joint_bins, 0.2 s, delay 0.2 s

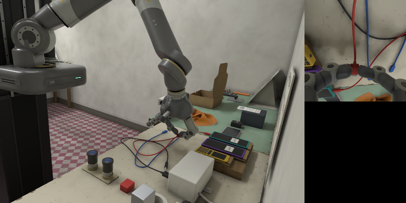R joints -36 48 -35 108 -95 -56 -12, 589 161 821, 5 34 -94, -94 32 6, 9, tips 0 -18 159, 30 126 156, 0 14 161, -30 126 155. Torso joints 753. Camera 751 -535 1146, -36 89 -28, 92 39 7

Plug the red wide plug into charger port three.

125 121 123 140 134 141 138 0 128 128 128 128 128 128 128 128 128 128 128 128 128
